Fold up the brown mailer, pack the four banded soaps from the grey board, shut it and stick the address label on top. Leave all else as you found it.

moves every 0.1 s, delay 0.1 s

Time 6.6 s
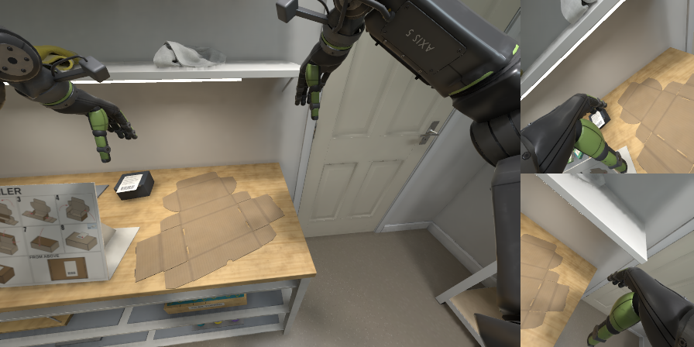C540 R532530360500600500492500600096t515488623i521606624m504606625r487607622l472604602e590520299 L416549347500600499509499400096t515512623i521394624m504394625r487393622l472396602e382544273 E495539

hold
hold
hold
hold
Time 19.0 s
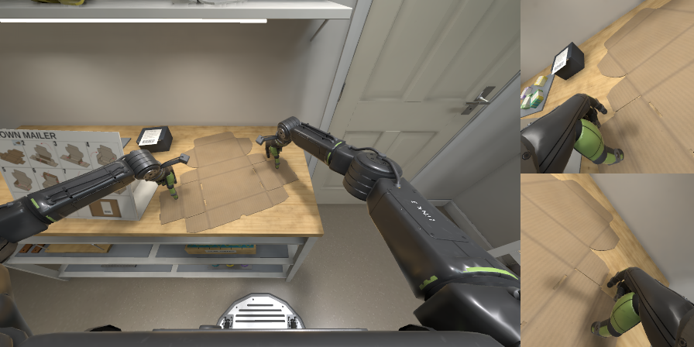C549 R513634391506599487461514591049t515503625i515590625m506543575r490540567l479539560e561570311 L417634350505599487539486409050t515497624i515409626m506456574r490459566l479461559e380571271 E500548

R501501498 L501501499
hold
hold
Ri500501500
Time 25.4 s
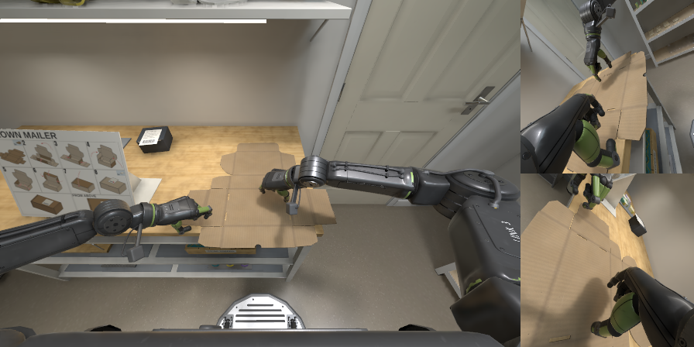C548 R511627338509598519408501539049t515503625i515590626m506543575r490540567l479539560e602568297 L452629310522597512416525451029t516483607i516422608m506456574r490459566l478461560e369562248 E500548

R486502496502486500500 L505506477505510491500
R488504496502488500500 L504507479505509491500
R491509496502491499500 L505509478504509490500
R494518497502495500500 L506509475504510489500e501511491
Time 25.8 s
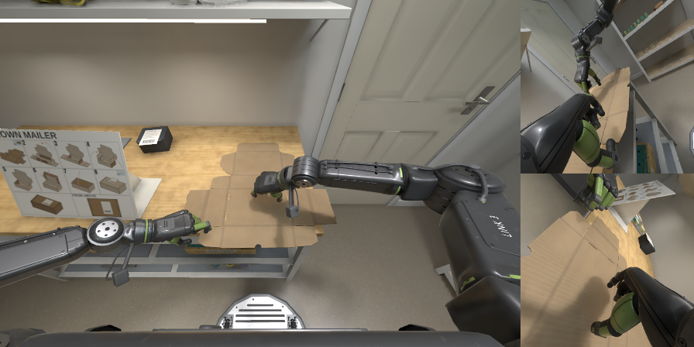C548 R505629337506597525402501520049t515503625i515590626m506543575r490540567l479539560e598568300 L454632301536592514414539466029t516483607i516422608m506456574r490459566l478461560e368561243 E500548

R498523498501497500500 L505508477505509489500
R500514499 L504505486503505493500
R501503499
hold
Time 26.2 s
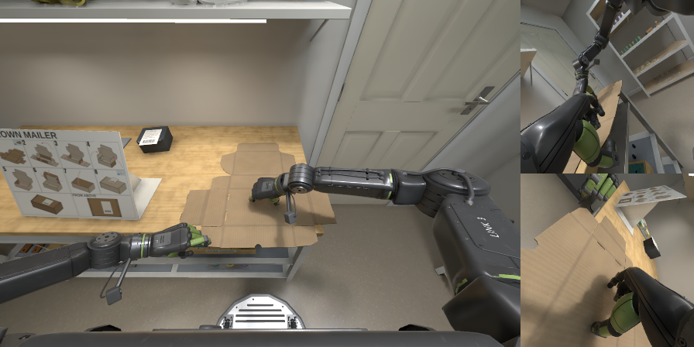C548 R503635337505596526401501516048t515503625i514589625m506543575r490540567l479539560e596571300 L456634294549586514417551476029t516483607i516422608m506456574r490459566l478461560e368564240 E500548

R501502499i501502500 L500499499
hold
Ri502502500
R501503499
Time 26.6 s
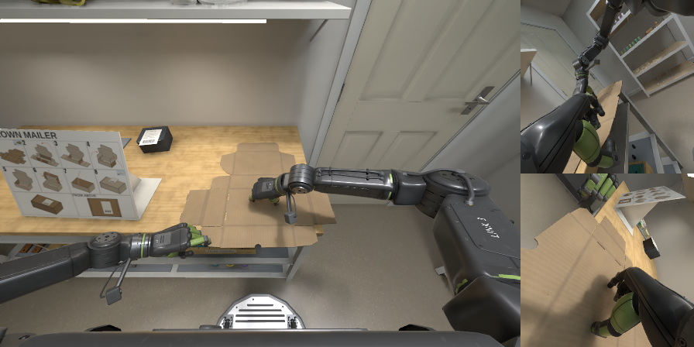C548 R503635337504596526401500516048t515503625i514589625m506543575r490540567l479539560e596571300 L456634294549586514417551476029t516483607i516422608m506456574r490459566l478461560e368565240 E500548

R502505499
R502508498i502503500
R502511498
R502512499i502504500
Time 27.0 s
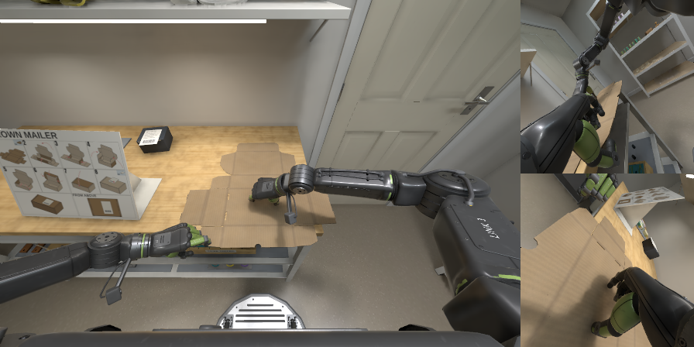C548 R503635338504596527401499516048t515503625i514589625m506543575r490540567l479539560e596572300 L456634294549586514417551476029t516483607i516422608m506456574r490459566l478461560e368565241 E500548

R502514499
Rt501500499i503505500 L501500501
R503514499i503506500
hold
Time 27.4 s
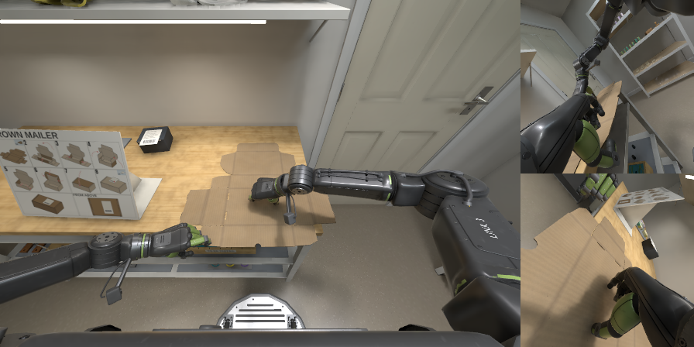C548 R503635338503596528401499516049t514502624i514588625m506543575r490540567l479539560e596572301 L456634294549586514417551476029t516483607i516422608m506456574r490459566l478461560e368565241 E500548

Rt501501500i503507500
Rt502502501i504507500
L502503502501500499500
R503515499i504508500 L508513506502501495500
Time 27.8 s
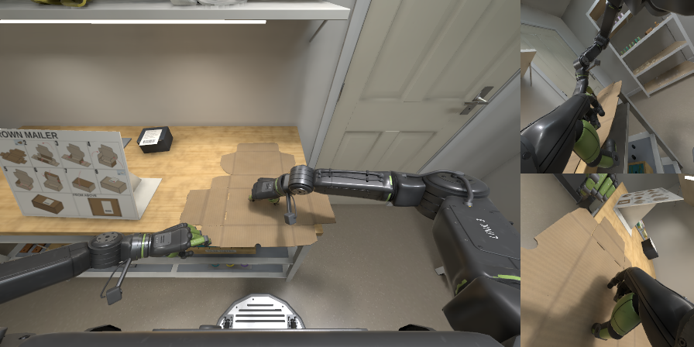C548 R503635338503596528401499516049t514502624i514589625m506543575r490540567l479539560e596572301 L456634294549586514417551476029t516483607i516422608m506456574r490459566l478461560e368565241 E500548

L513520512501502493500e510539503
R502516499i505509500 L514515522501503495500e513541506
L512504526500502499500e511529509
L507492520500502500500e506513507
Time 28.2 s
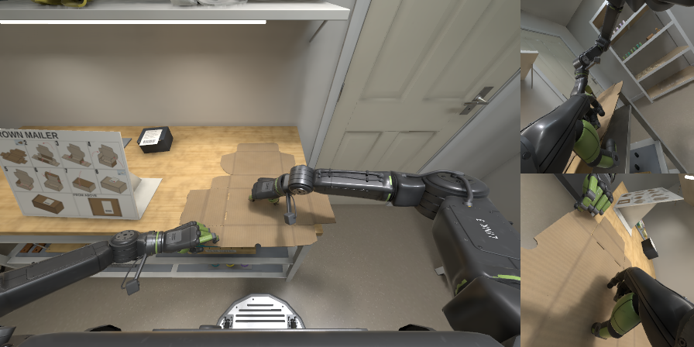C548 R503635338503596528401499516049t515502624i514588626m506543575r490540567l479539560e596572301 L461641301556582515421557480029t516483607i516422608m506456574r490459566l478461560e372578243 E500548

Ri505510499 L503485510500502501500e501501503
Rt502502500i505510499 L504478504500503501500
Ri505511499 L508475502499505502500
L515474501499507505500
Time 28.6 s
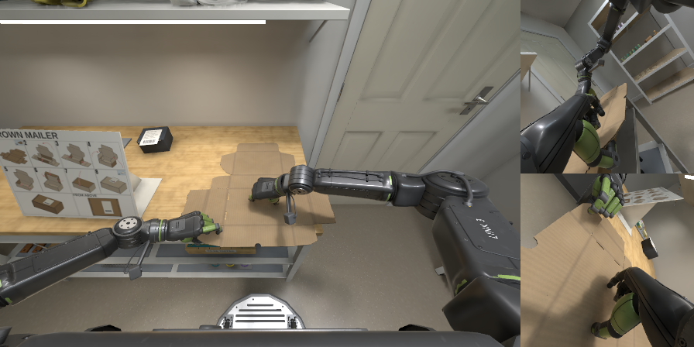C548 R503635338503596528401499516049t515502624i515589625m506543575r490540567l479539560e596572301 L464634304555583512419556484030t516484607i516422608m506456574r490459566l478461560e373580245 E500548

L521477500499508506500
Ri505512499 L528482500499509507500
R502516498i504512499 L533489500499509507500
L535498501499505507500
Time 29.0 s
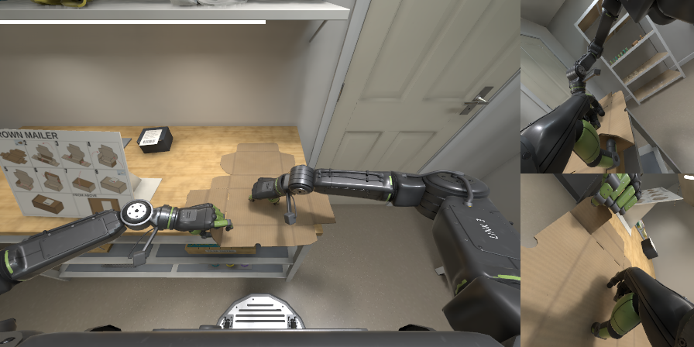C548 R503635338503596528401499516049t515503624i515589625m506543575r490540567l479539560e596572301 L473625303548588505412548494030t516484607i516422608m506456574r490459566l478461560e374578254 E500548

Rt501502501i504512499 L534506501499501506500t500499499
L530515501499500506500
L525521501499500506500
Rt502507501i501495501m500500499r500500499l500500499 L518523501500499506500
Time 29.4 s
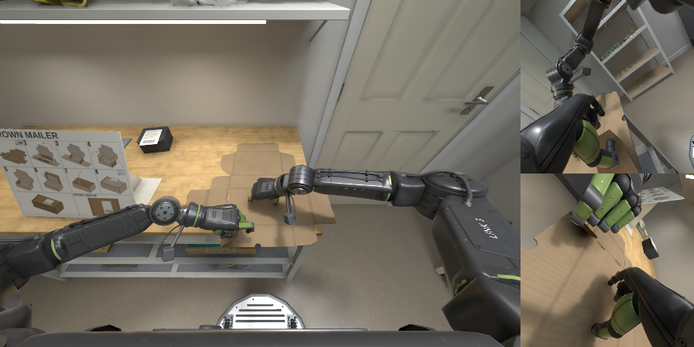C548 R503635338504596528401499516053t514502624i516596625m506543575r490540567l479539560e596572301 L487630303539592502408539496029t516483606i516422608m506456574r490459566l478461560e381584266 E500548

Rt502513500i500485501m500500497r500500497l501500498 L508514501e507504509
Rt502522500i500476501l501500497 L490490501500500498500
Rt503532497i502467499m500500497r500500497 L473472501500500493500t500501500
Rt504530498i503469500m500500497r500500497l501500497 L460474501500500491500
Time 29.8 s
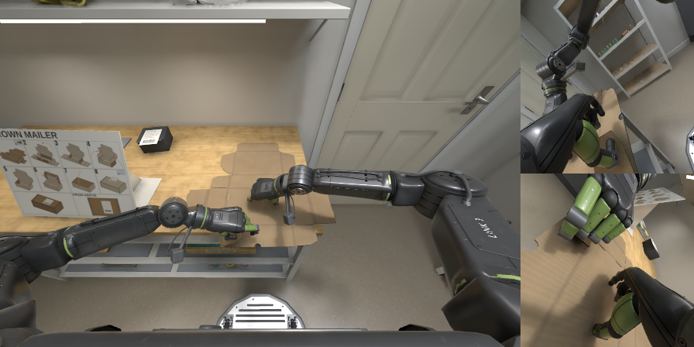C548 R502635337504596527401499515049t511505624i513594625m506544572r490540564l479539558e595572301 L487630303538593503407538495028t516483606i516422608m506456574r490459566l478461560e383585269 E500548

Rt505518499i503478500m500500497r500500497 L460486500500500492500
Rt504498501i503489500m500500497r500500497l500500498 L476494500501500495500
R509516499t502489502i502495500m500500497r500500497l500500498
R509517499t502486502i502499500m500500497l500500498
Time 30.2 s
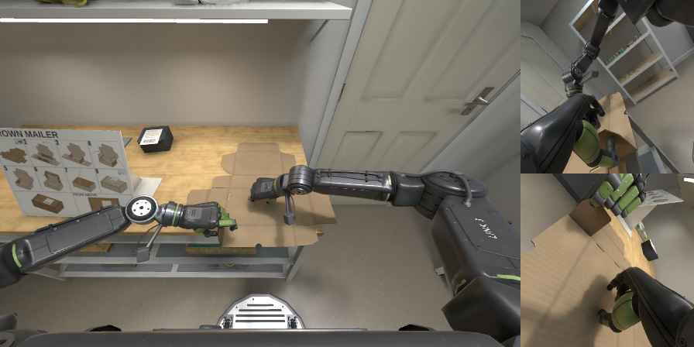C548 R502635338502596528401498515023t513526623i513584626m506544568r491540560l479539555e596572301 L475624303546588504412547496029t516483607i516422608m506456574r490459566l478461560e376578257 E500548

Rt502483502i502501501m500500497r500501498l500501498
Rt502481502i502502501m500501498l500501499
Ri502503501m500500501r499502500l500501500
Rt503483501i502503500m500500503r499501502l500500502 L501501502499500500500
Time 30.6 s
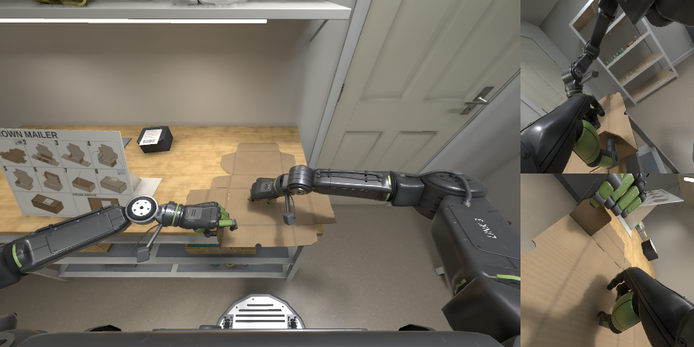C548 R502635338502596528401498515028t512522624i513586626m506544565r491541558l479540553e596573301 L475624303546589504412546496029t516483607i516422608m506456574r490459566l478461560e375578257 E500548

Ri502504500m500500504r500500503l500500503 L501502503
Rt504485501m500500503r500499503
Rm500500503r500499503l500500502
Ri502504500m500500503l501500502
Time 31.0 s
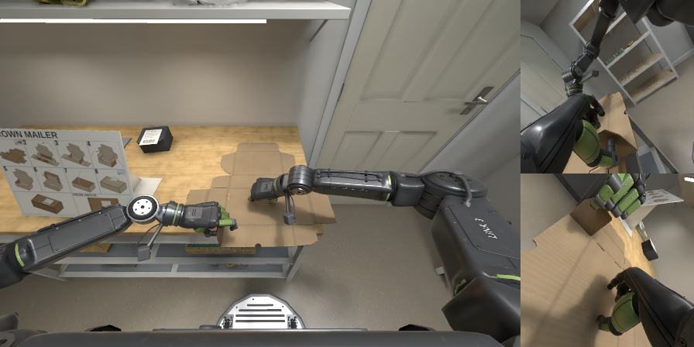C548 R502635338503596528401498515034t511516624i513587626m506544569r490541562l478540555e596572301 L475625303546589503412547495029t516483607i516422608m506456574r490459566l478461560e376579257 E500548

Rr500500502
L495493506500500503500
Rt504490500m500500501r500500501l500499501 L484480515500500509500
L478476527499500512500
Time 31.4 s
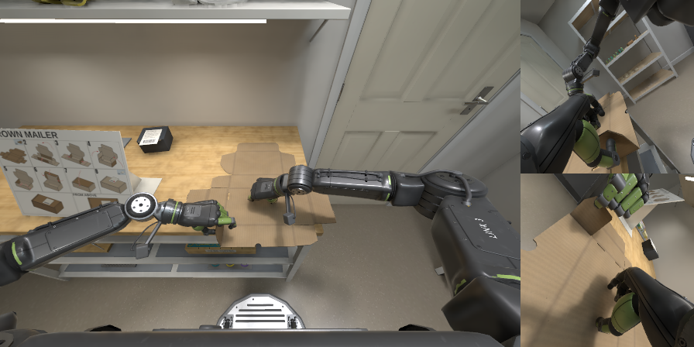C548 R502635338503596528401499515038t511513624i513587625m506544572r490541564l479540557e596572301 L473623305544590503410544495029t516483607i516422608m506456574r490459566l478461560e375578258 E500548

L477483537499500512500
Rr500500501 L479491544499500512500
R506517500m500500501l500500501 L481496549499500511500e513499530
L483501550499502510500e517500533
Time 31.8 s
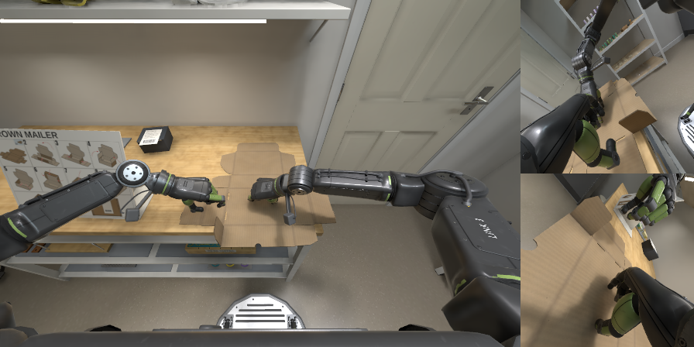C548 R502635338503596528401498515041t511509624i513587625m506544572r490540565l479539558e596572301 L462617321527596502404527495029t516483607i516422608m506456574r490459566l478461560e376574265 E500548

L486507550500504509500
L490514550500506508500
Ri502503500 L494520549500508507500
L496524547501509506500
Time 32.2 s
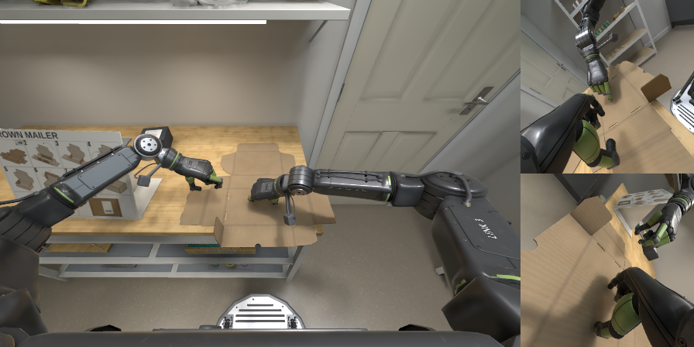C548 R502636338503596528401498515046t511505624i513588625m506544573r490541565l478539559e596573301 L455621342515599500401515502029t516483607i516422608m506456574r490459566l478461560e386576280 E500548

L497527543501509506500
L499530534501508505500
L500533523501505503500
L500527513501503502500
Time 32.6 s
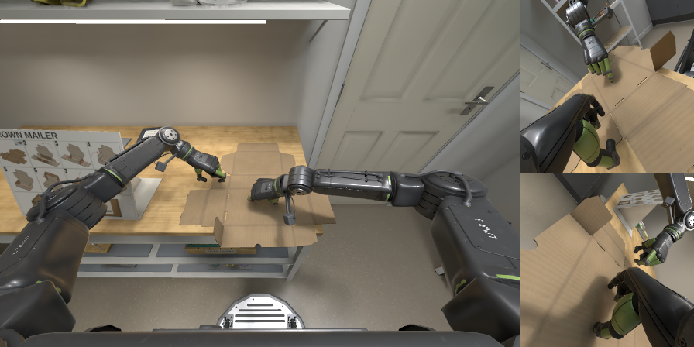C548 R502636337503596528401499515047t511505624i513588625m506544573r490541565l478539559e595573300 L454633358508600499401508514029t516483607i516422608m506456574r490459566l478461560e403579295 E500548

L499514505
hold
R506516500
hold
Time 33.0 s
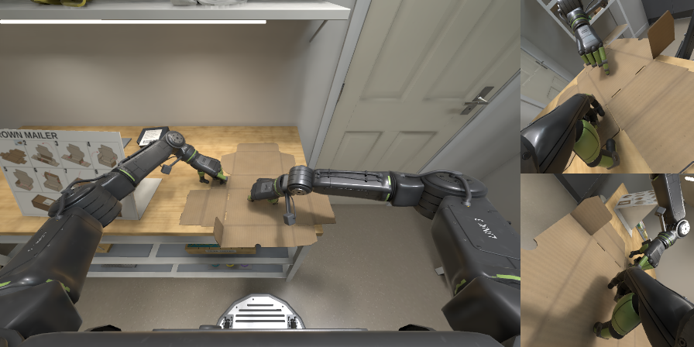C548 R502636338503596528401499515047t511505624i513588625m506544573r490541565l478539559e595573301 L454638360507600500402507516029t516483607i516422608m506456574r490459566l478461560e408581298 E500548

hold
hold
hold
L500500501
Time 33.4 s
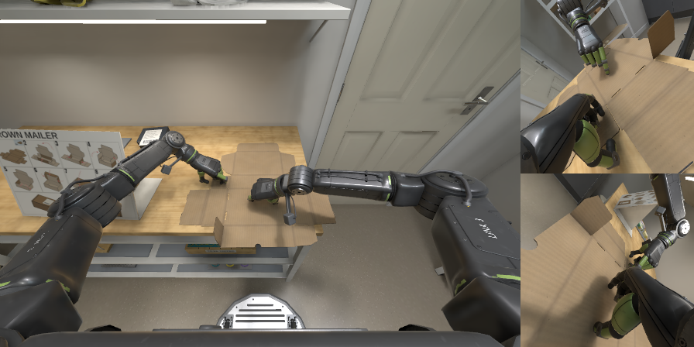C548 R502636338503596528401499515046t512505624i513589625m506544573r490541565l478539559e596572301 L454638360507600500402507516029t516483607i516422608m506456574r490459566l478461560e408581298 E500548

hold
hold
hold
L501504501
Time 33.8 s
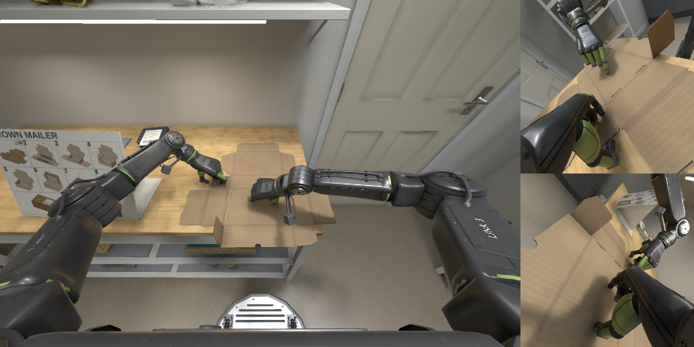C548 R502636338503596528401499515046t512505624i513589625m506544573r490541565l478539559e596572301 L453638360507600500402507516029t516483607i516422608m506456574r490459566l478461560e408581298 E500548

L501507501
L500507500
L500504501
L500503501
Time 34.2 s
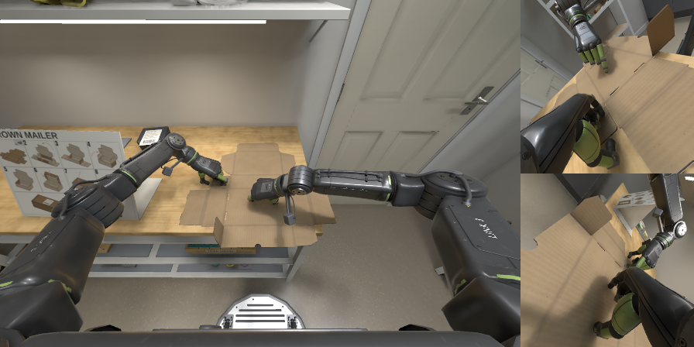C548 R502636338503596528401499515046t512505624i513589625m506544573r490541565l478539559e596572301 L453640360507600500402507516029t516483607i516422608m506456574r490459566l478461560e409582298 E500548

R505516500
hold
hold
L501500501
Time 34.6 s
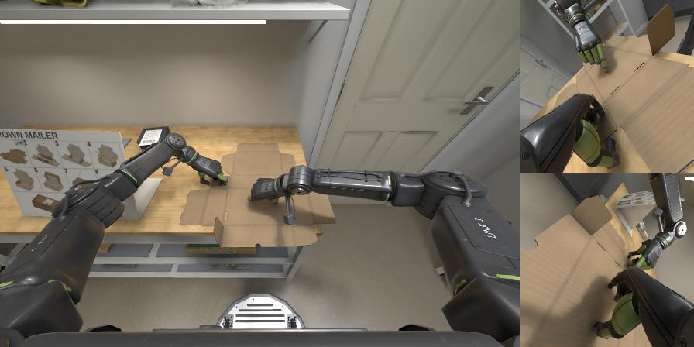C548 R502636338503596528401499515046t511505624i513589625m506544573r490541565l478539559e595573301 L453640361507600500401507516029t516483606i516422608m506456574r490459566l478461560e409582298 E500548

L502500501498500499500
L503500500498500498500t499501501
L504500500
L504500500t500501500
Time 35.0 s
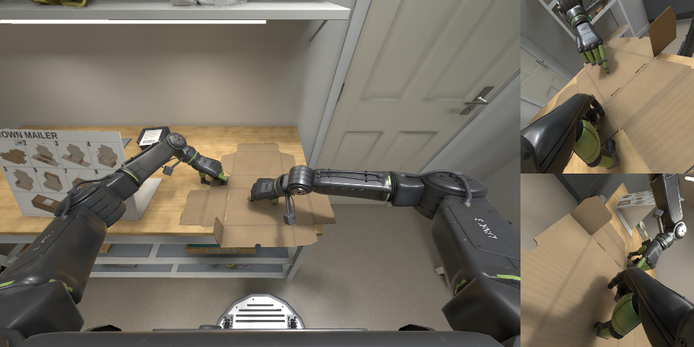C548 R502636338503596528401499515046t512505624i513588625m506544573r490541565l478539559e595572301 L454640360508600498402508516029t516484607i516422608m506456574r490459566l478461560e410582298 E500548

L506501501
L506501501
L506501501
L500500500
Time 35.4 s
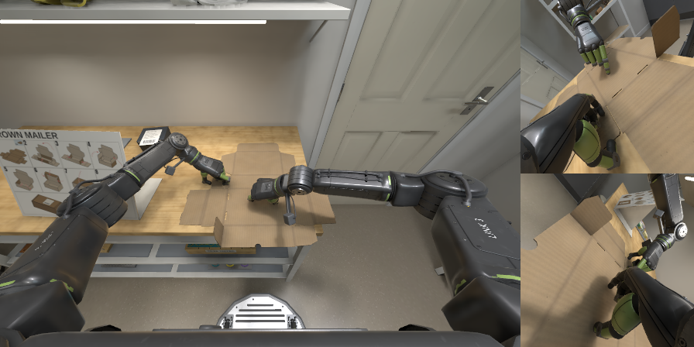C548 R502636338503596528401499515046t512505624i513588625m506544573r490541565l478539559e596572301 L456640360508600498402508515031t516485607i516422608m506456574r490459566l478461560e411582299 E500548

L499501500t499499500
Lt499499500
Lt500499500
hold
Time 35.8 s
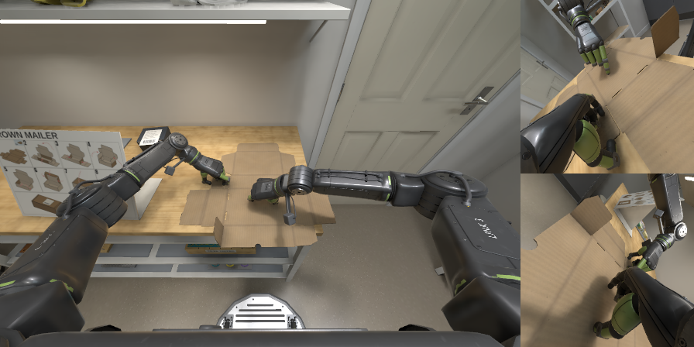C548 R502636338503596528401499515046t512505624i513588625m506544573r490541565l478539559e596573301 L456640360508600498402508516030t516484607i516422608m506456574r490459566l478461560e411582299 E500548

hold
L503501501500499500500
L504501501500498500500t499499499
L504499500
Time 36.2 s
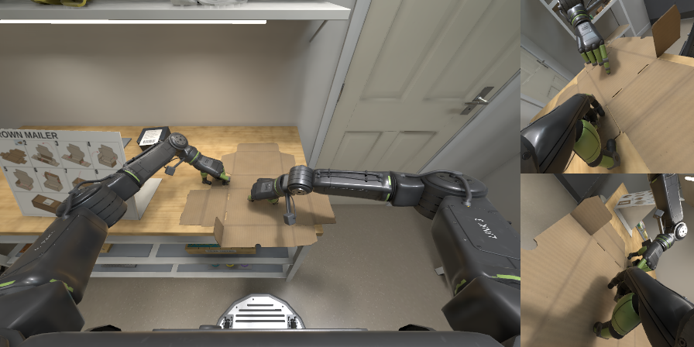C548 R502636338503596528401499515046t512505624i513588625m506544573r490541565l478539559e596573301 L456640361508600499401508514030t517484607i516422608m506456574r490459566l478461560e411582299 E500548

L504496500
L504491501500500500500
L505487501t499498499
L506483501500500499500
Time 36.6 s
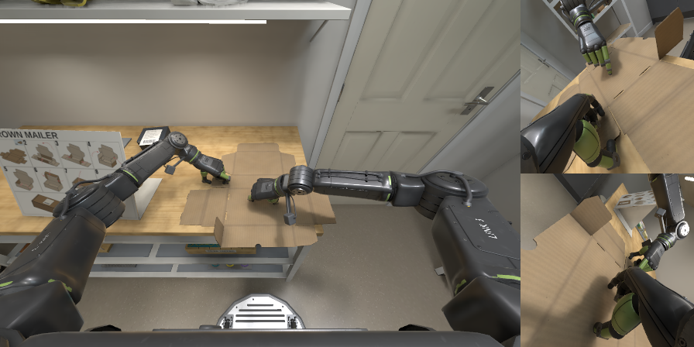C548 R502636338503596528401499515047t512504624i513588625m506544573r490541565l478539559e596572300 L456638360508600499401508513030t516484607i516422608m506456574r490459566l478461560e410582298 E500548

L508481501500499497500
L510481501499498494500
L512481501499498491500t498497499
L515481501499497487500
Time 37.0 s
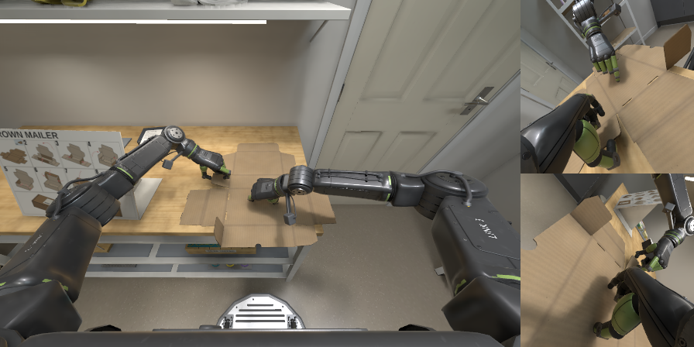C548 R502636338503596528401499515047t512504624i513588625m506544573r490541565l478539559e596573301 L459630361514599498402514511030t516484607i516422608m506456574r490459566l478461560e408580298 E500548

L516482502498495484500t499498499
L517485502498495483500
L518490502499495484500
L520500505500495487500
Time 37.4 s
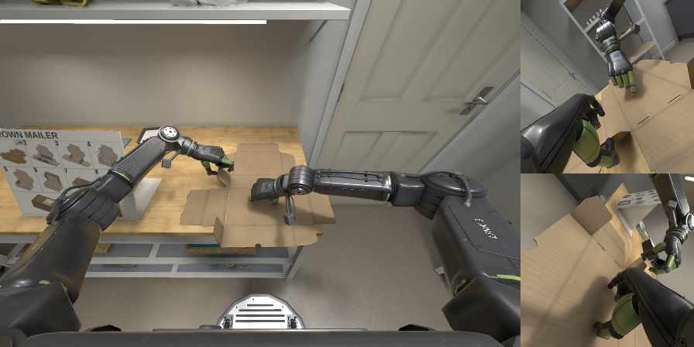C548 R502636338503596528401499515047t512505624i513588625m506544573r490541565l478539559e596573301 L466623361535594498407535504028t515482606i516422608m506456574r490459566l478461560e407583296 E500548

L523509508500495492500e511510501
L529510509500497498500t500501500e516504507
L535508508500499504500e520499512
L535513507500500508500t500501500
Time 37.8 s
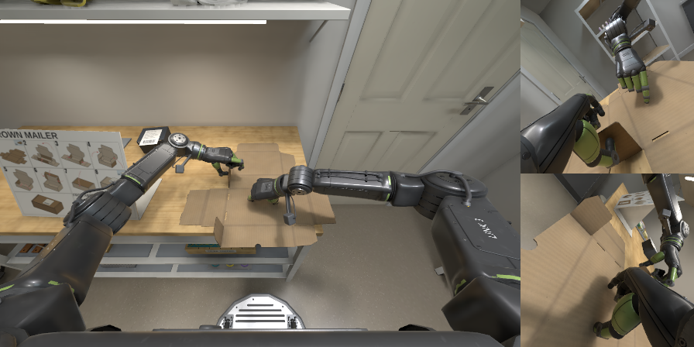C548 R502636338503596528401499515046t512505624i513588625m506544573r490541565l478539559e596572301 L477625364543590501410543499028t515482606i516422608m506456574r490459566l478461560e412587297 E500548

L531519506500500511500t500501500
L521520504500500510500
L512516502500500507500t501501500
L507514502500499506500t501501500
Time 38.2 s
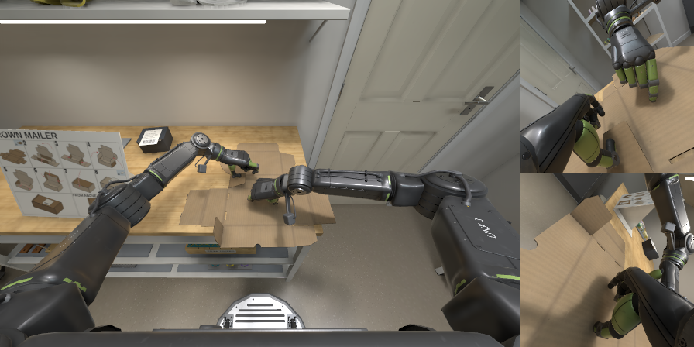C548 R502636337503596528401499515046t512505624i513589625m506544573r490541565l478539559e595572301 L487633366530595500405530499029t515483606i516422608m506456574r490459566l478461560e421586302 E500548

L504511502500500506500
L495495502500500509500t500501500
L485480502500500512500
L479479502500500510500
